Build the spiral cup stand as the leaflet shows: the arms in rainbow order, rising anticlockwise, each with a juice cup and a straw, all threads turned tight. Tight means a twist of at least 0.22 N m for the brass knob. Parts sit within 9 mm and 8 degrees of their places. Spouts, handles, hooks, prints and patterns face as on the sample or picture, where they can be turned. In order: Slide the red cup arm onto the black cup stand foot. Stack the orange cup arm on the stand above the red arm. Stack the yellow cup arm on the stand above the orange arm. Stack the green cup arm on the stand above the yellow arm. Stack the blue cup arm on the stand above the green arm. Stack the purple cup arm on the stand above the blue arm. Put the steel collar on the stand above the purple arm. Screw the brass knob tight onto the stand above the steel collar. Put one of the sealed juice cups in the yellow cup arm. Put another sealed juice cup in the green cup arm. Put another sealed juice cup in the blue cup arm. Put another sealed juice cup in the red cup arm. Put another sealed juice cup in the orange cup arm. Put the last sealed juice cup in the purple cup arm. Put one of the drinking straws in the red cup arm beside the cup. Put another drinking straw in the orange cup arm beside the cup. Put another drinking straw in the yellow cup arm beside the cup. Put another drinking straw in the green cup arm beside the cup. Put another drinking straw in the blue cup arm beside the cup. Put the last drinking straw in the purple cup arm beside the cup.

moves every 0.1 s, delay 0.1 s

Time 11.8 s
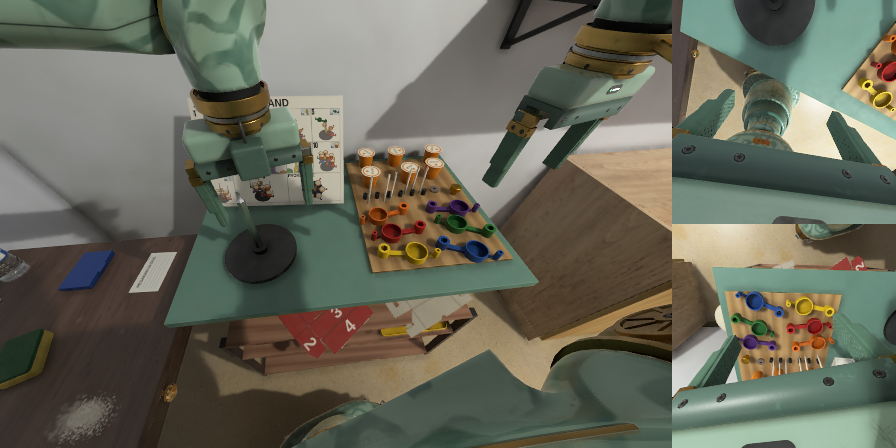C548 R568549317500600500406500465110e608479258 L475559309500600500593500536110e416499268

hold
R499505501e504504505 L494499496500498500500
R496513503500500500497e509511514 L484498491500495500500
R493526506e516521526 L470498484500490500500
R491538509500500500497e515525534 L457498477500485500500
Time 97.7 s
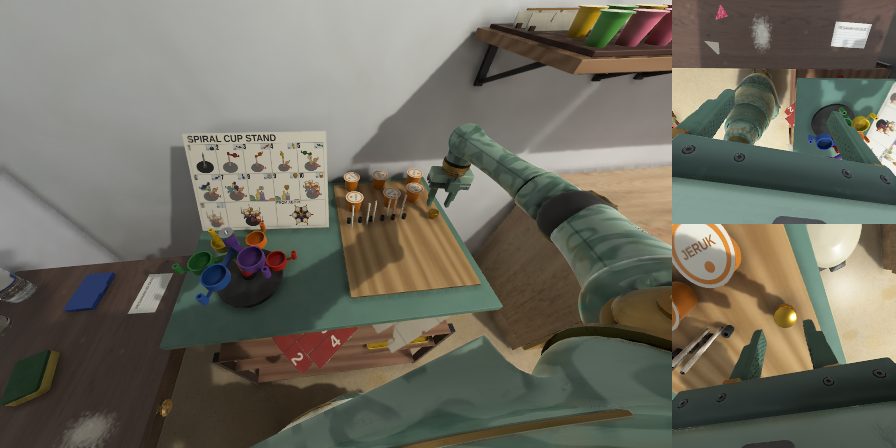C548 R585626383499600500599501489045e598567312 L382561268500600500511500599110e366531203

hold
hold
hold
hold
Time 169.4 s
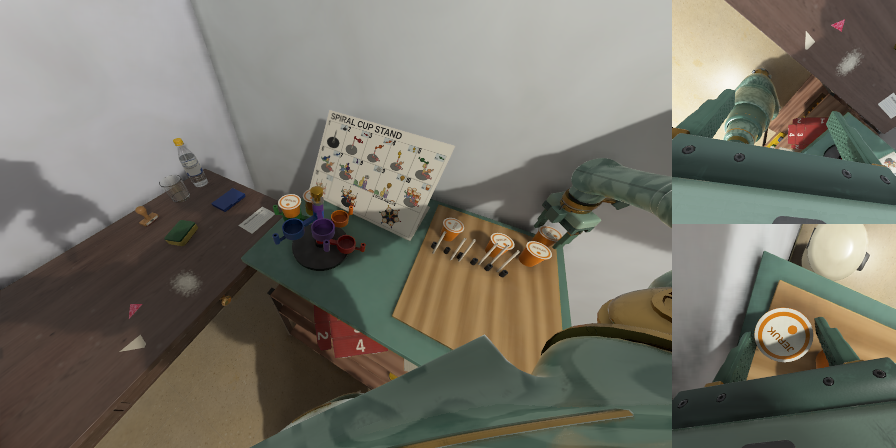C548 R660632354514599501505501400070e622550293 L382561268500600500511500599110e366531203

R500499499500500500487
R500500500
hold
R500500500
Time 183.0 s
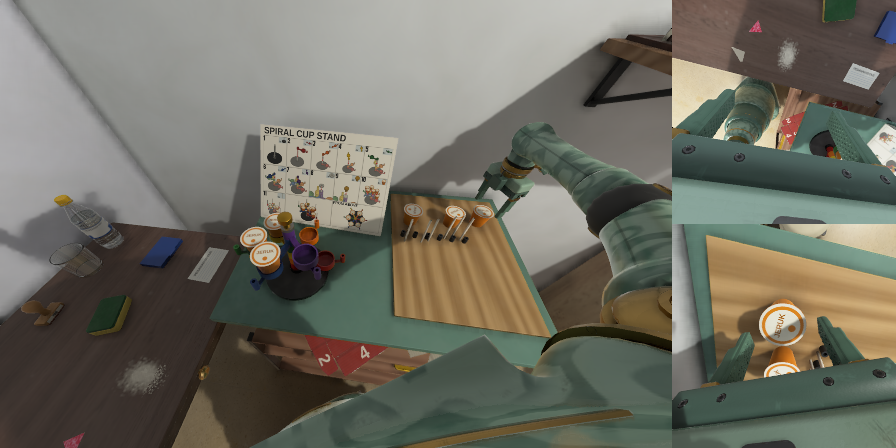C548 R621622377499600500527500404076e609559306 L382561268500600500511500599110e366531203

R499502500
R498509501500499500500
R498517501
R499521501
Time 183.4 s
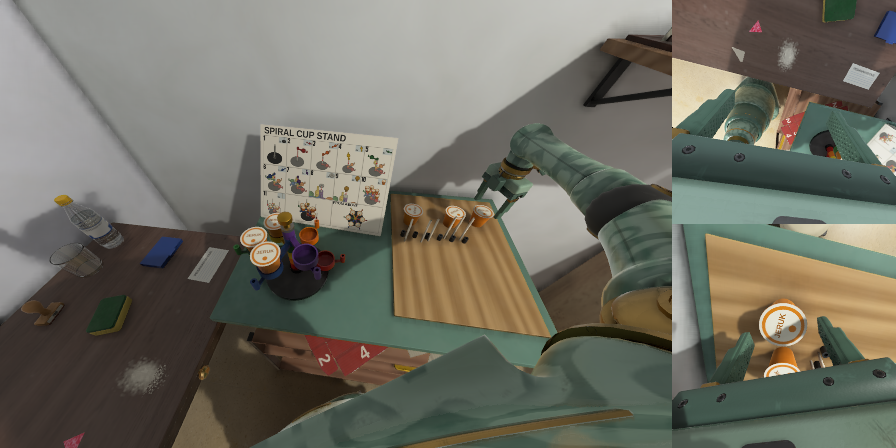C548 R621624377499600500527501404076e609559306 L382561268500600500511500599110e366531203

R500519500
R500512499501500499500
hold
hold
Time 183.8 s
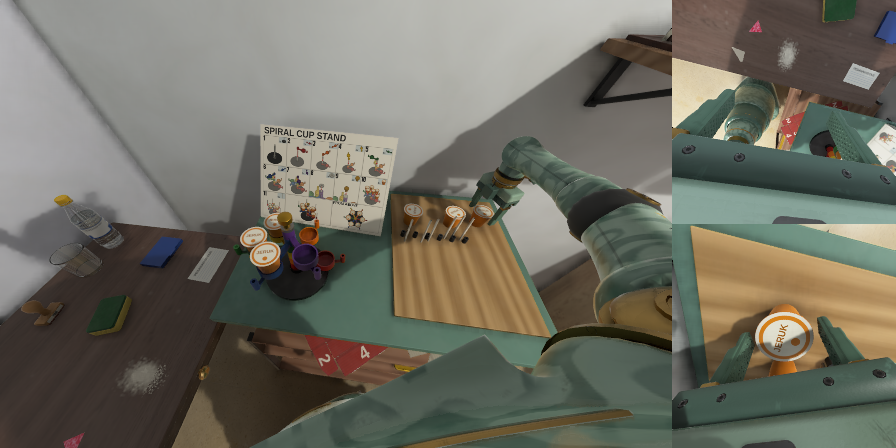C548 R620632377499600500528501404076e606563307 L382561268500600500511500599110e366531203

R500499500500500500481
hold
hold
hold
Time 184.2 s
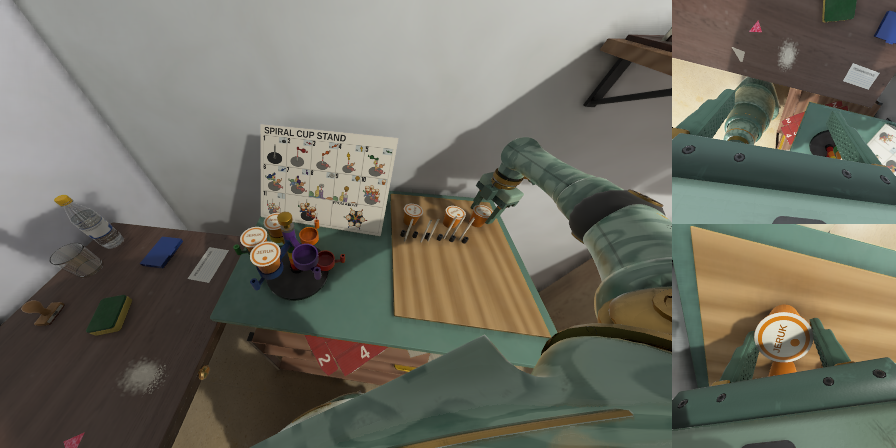C548 R620632377500600501528501404060e606563307 L382561268500600500511500599110e366531203

hold
R500499500500500500496
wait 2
R500488500
R499473499
R496456498
R490445496
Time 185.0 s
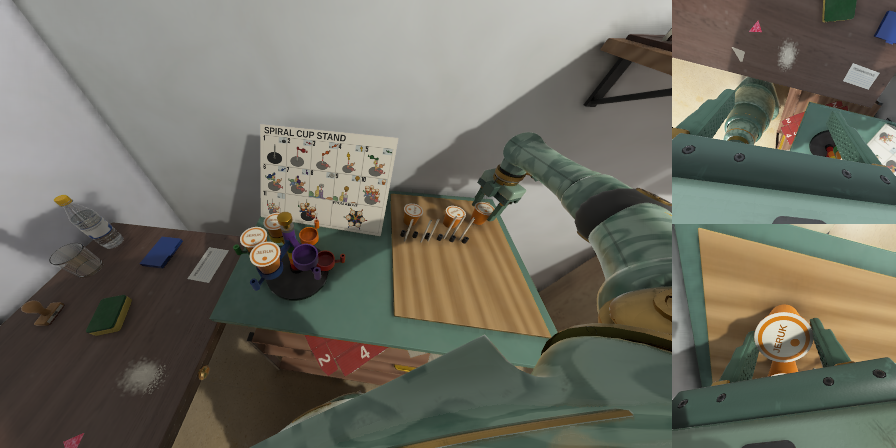C548 R620627377500600501528501404060e608561306 L382561268500600500511500599110e366531202

R478443493500499501500
R466449489500497501500
R453463485499496501500
R445477481499496501500e507489495
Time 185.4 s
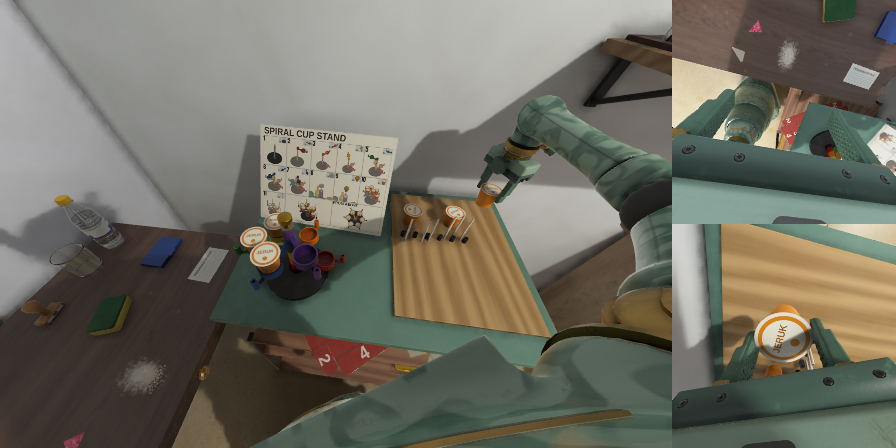C548 R612605374500600502530502404060e615553301 L382561268500600500511500599110e366531203

R440490479499496501500
R438498478499496501500
R437501479499495501500
R436501479500495501500
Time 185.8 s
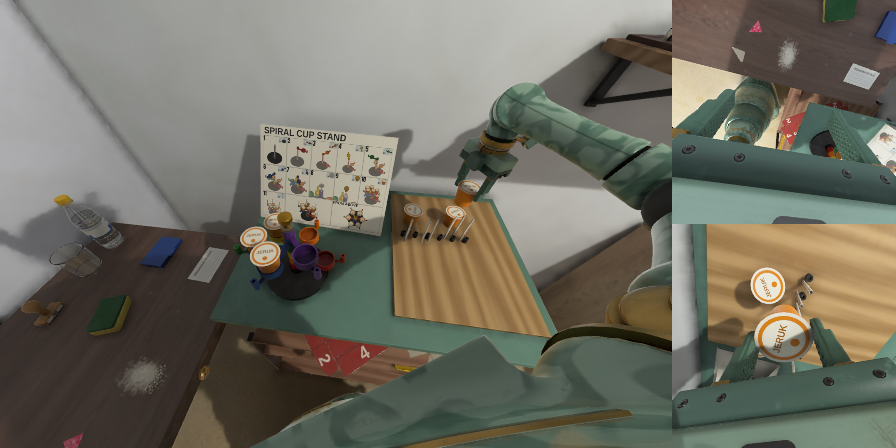C548 R588599366500600501535501406060e617550300 L382561268500600500511500599110e366531203

R437502479500495501500
R437502478500495500500
R437501478499495500500
R437501479499496501500
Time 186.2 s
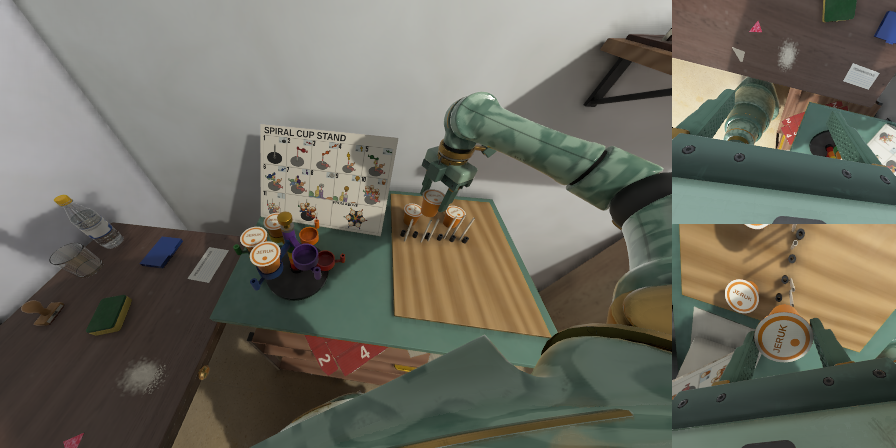C548 R562600358500600501542501409060e611554305 L382561268500600500511500599110e366531203

R437501479500496501500
R438501479500495500500
R438500478500495500500
R439501478500495501500
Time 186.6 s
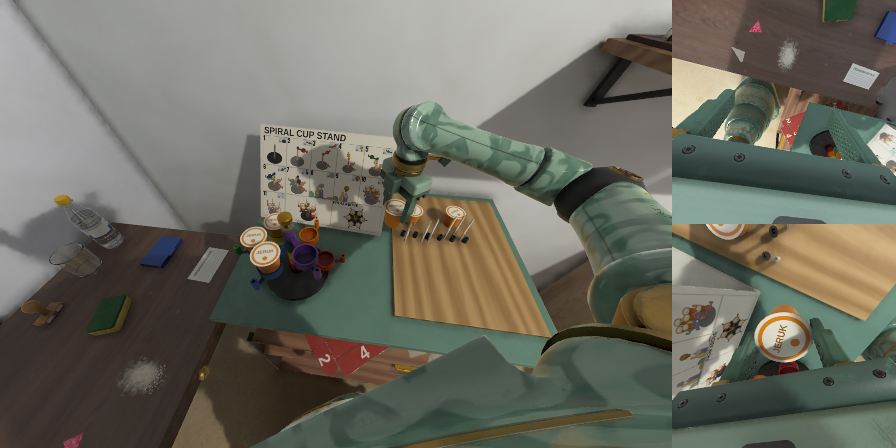C548 R536601349500600501547500412060e598557315 L382561268500600500511500599110e366531203

R440502479500496501500
R442505480500496500500
R447510482500496500500
R454516484500496501500e460517504
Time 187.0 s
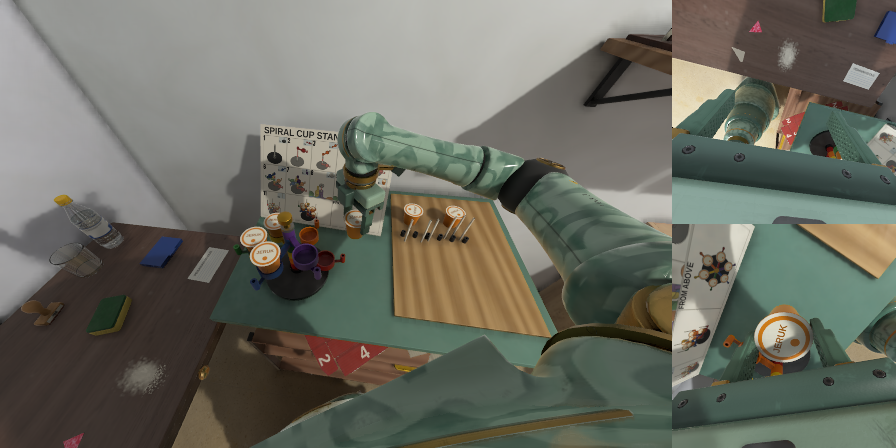C548 R514602342500600500552500415060e579560323 L382561268500600500511500599110e366531203

R465524487
R477530491500498501500
R488529495
R496524498
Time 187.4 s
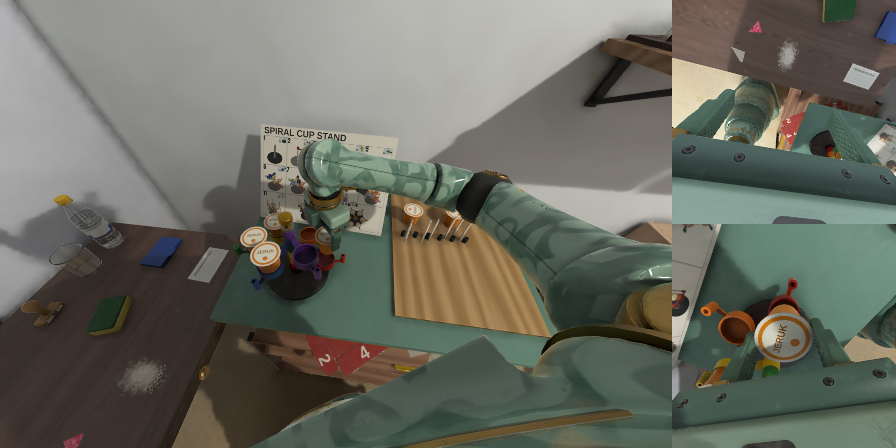C548 R495612336500600500556500417060e566567324 L382561268500600500511500599110e366531203

R500514500
hold
hold
hold
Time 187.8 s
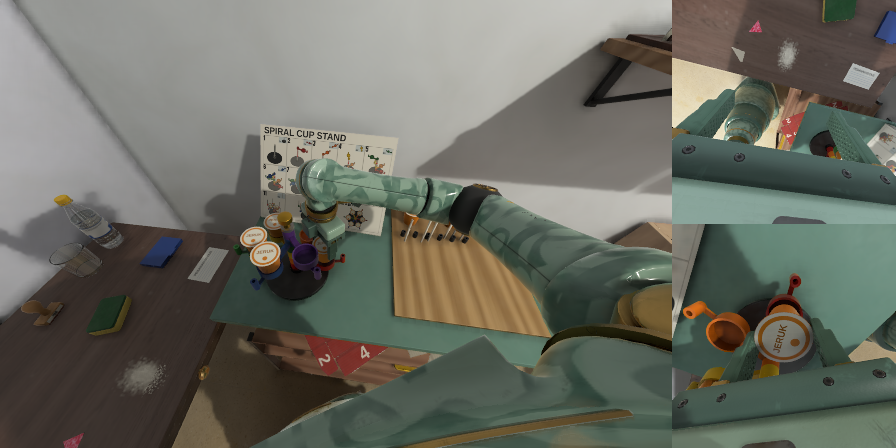C548 R494619335500600500557501418060e564572322 L382561268500600500511500599110e366531203

R501504500
R501510500
R500512499500501500500
R500511500
R500509500
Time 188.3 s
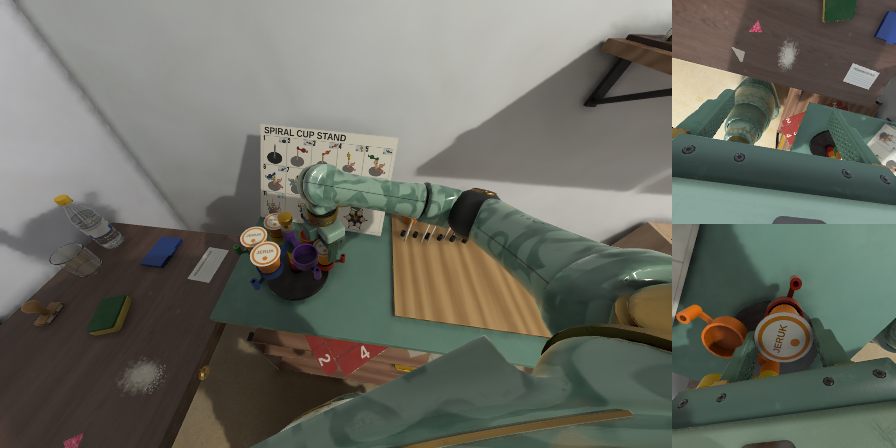C548 R494623336500600500556500417060e564574321 L382561268500600500511500599110e366531203

R500507500
hold
hold
hold
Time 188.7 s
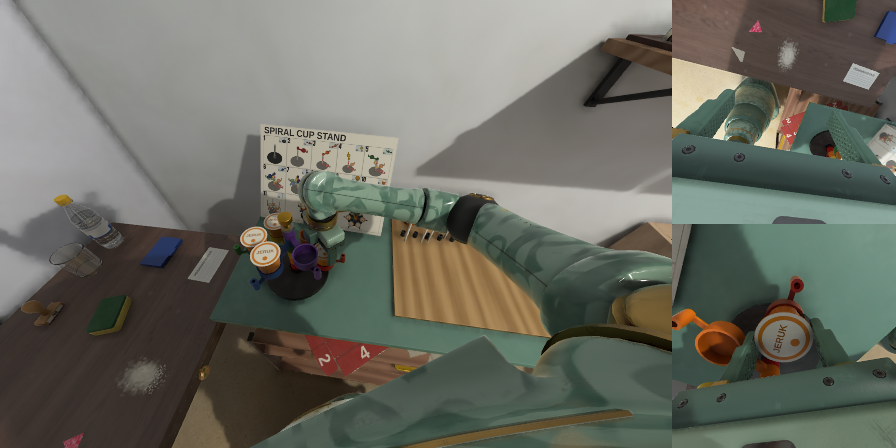C548 R494626336500600500556500417060e564576320 L382561268500600500511500599110e366531203

R501500499501500500513
hold
hold
hold
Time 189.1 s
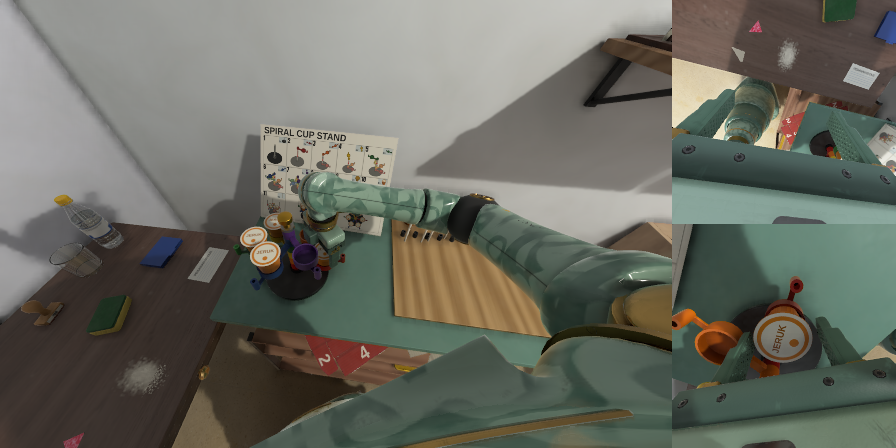C548 R494626336500600501556501417073e564576320 L382561268500600500511500599110e366531203

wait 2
R500488500
R502477501
R515469506
R531469512e526481504
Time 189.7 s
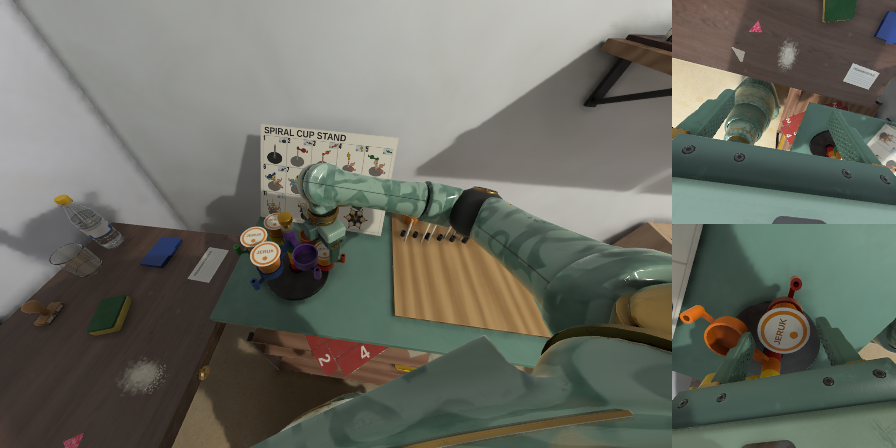C548 R495620336500600501556501417073e565573321 L382561268500600500511500599110e366531203

R545476518499499500500e538485499
R554485521e544489493
R557492522e545492489
R557495523e543492486
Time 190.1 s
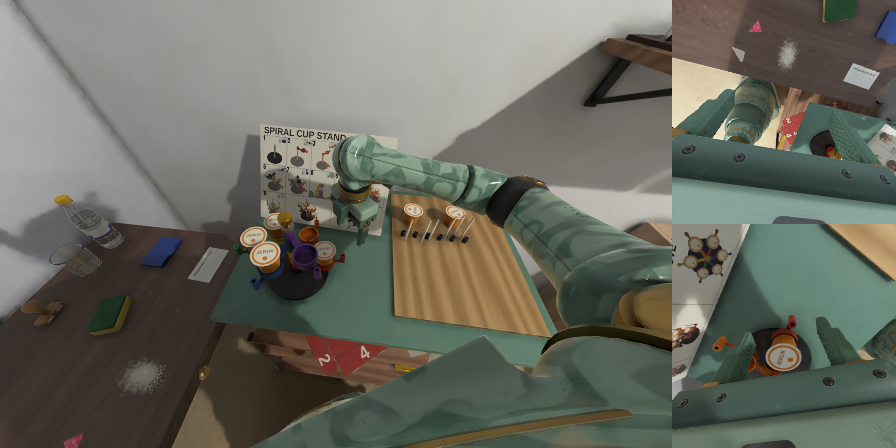C548 R514611343499600501557501418073e579567321 L382561268500600500511500599110e366531203

R558497523e539492484
R558496523e536492483
R557496522
R557496522500499499500
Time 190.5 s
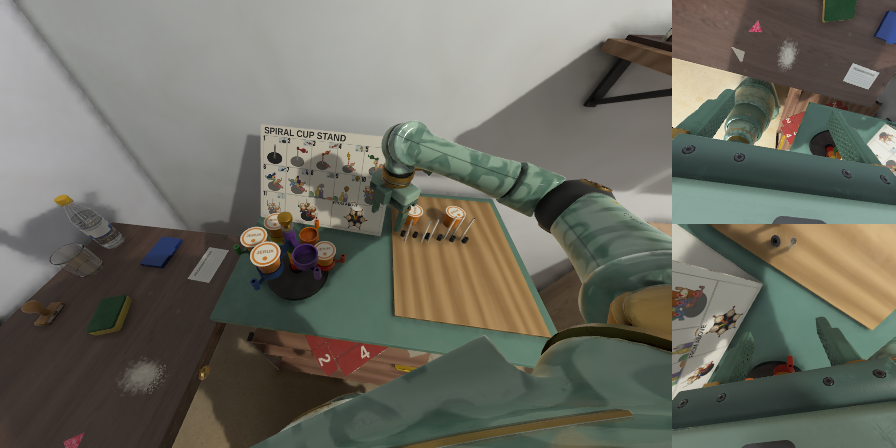C548 R538609353499600501557501418073e596563314 L382561268500600500511500599110e366531203

R557496522
R557497522500500500503
R558497522500500500500
R557497522
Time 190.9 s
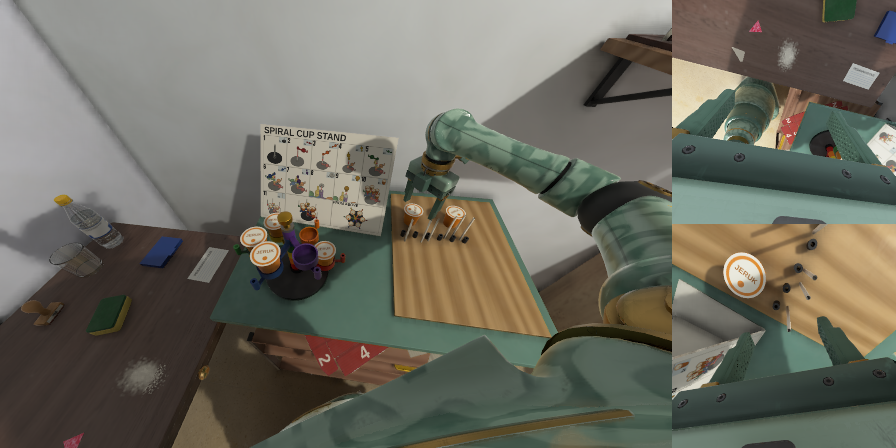C548 R562608362499600500558501418076e607559308 L382561268500600500511500599110e366531203

R555498522
R553501521501499499500
R549507519
R543514516
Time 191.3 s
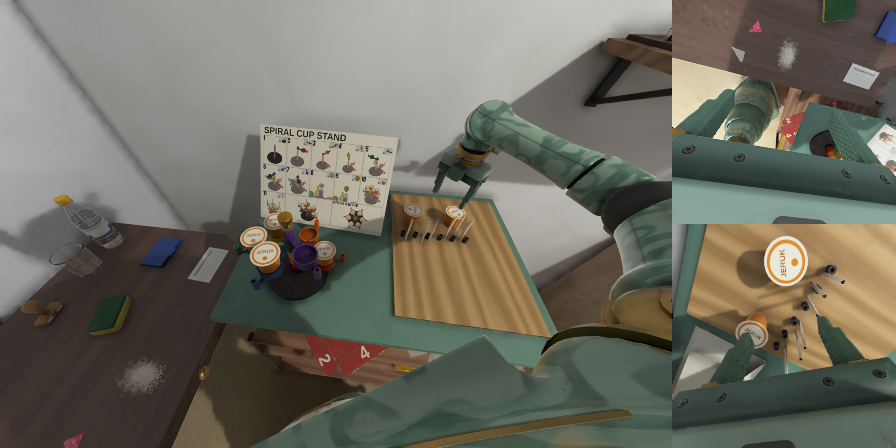C548 R585608371499600500558501419076e612556304 L382561268500600500511500599110e366531203

R532523513
R522529509
R511528504
R504522501
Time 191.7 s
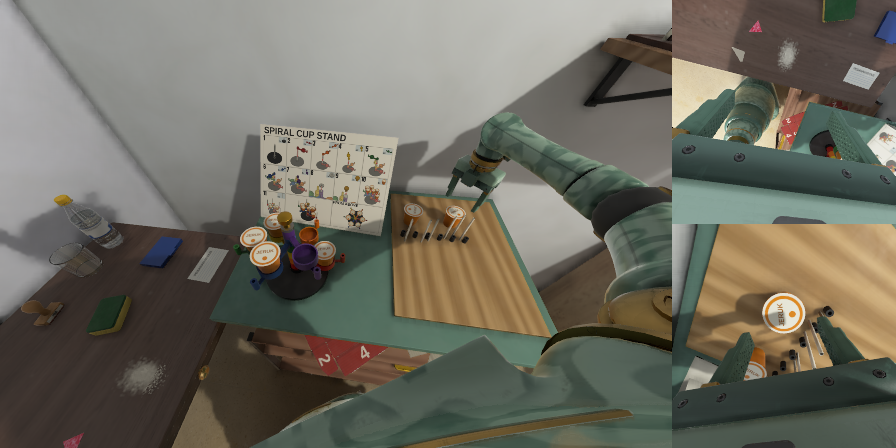C548 R597617376499600500558501419076e611559304 L382561268500600500511500599110e366531203

R500513500
hold
R499501500500500500500
hold
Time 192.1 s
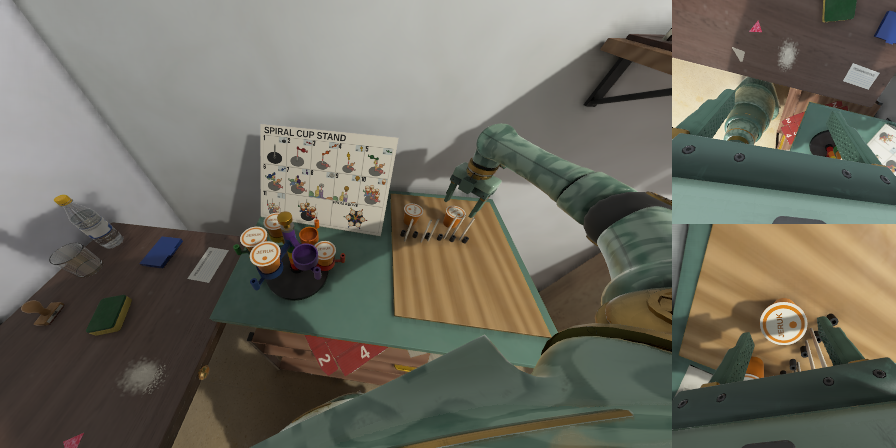C548 R598622376500600501558501419076e610561304 L382561268500600500511500599110e366531203

hold
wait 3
R499499500
hold
hold
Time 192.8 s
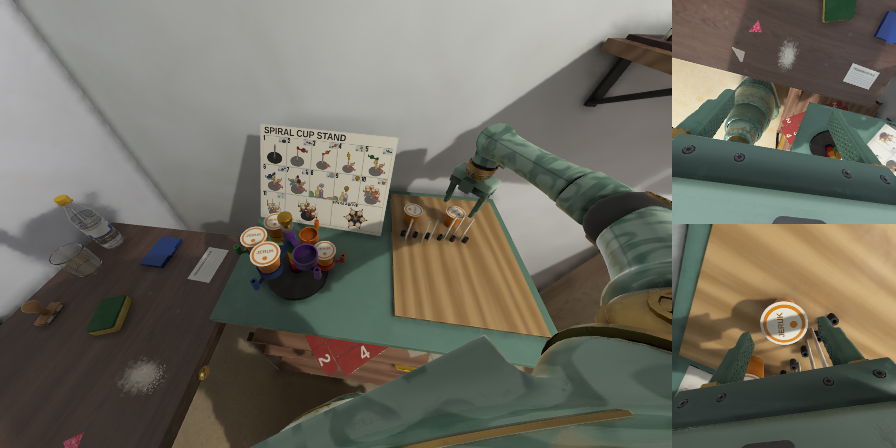C548 R597622376499600500558501419076e609562305 L382561268500600500511500599110e366531203

hold
R501509499
R501518499
R500522499
R500519500
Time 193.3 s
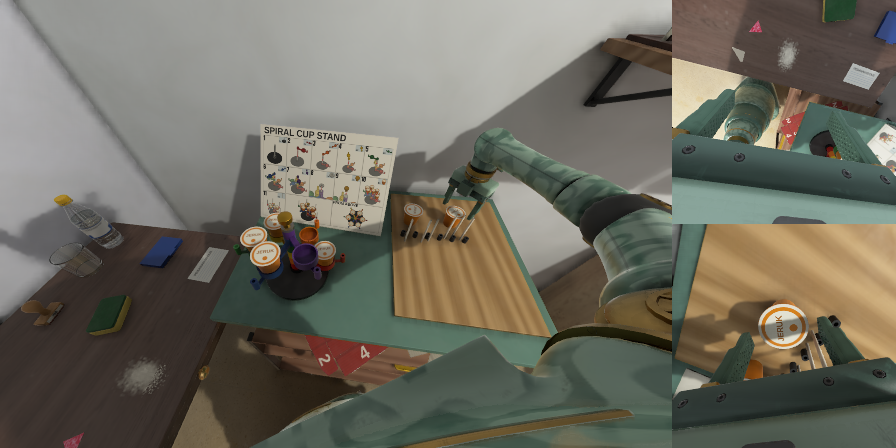C548 R598626376499600500558501419076e609563305 L382561268500600500511500599110e366531203

R500512500
hold
hold
R500499500500499500482
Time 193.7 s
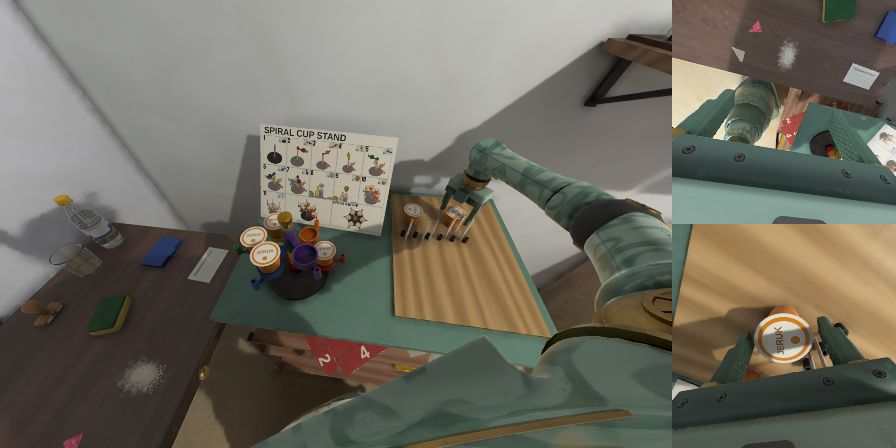C548 R598631376499600500558501419076e607565305 L382561268500600500511500599110e366531203

hold
R499499500500500500500
R499499500500500500497
R500499499500500500500
